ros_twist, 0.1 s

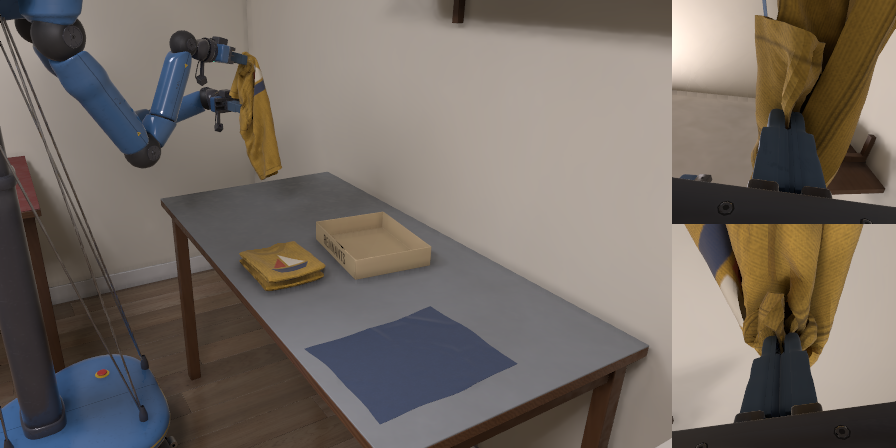R 617 15 1332, 91 33 -27, -34 94 0, 4. L 625 58 1173, 17 -99 0, 99 17 0, 3. Base. Camera -100 -1728 1553, 48 79 -38, 86 -52 1

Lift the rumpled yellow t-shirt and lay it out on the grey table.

right_twist: {linear: {x: 0.010, y: -0.010, z: -0.020}, angular: {x: 0.00, y: 0.00, z: 0.00}}
right_gripper: {position: 0.000}
left_twist: {linear: {x: -0.022, y: 0.039, z: 0.044}, angular: {x: 0.35, y: -0.26, z: 0.17}}
left_gripper: {position: 0.000}
cmd_vel: {linear: {x: 0.000, y: 0.000}, angular: {z: 0.00}}
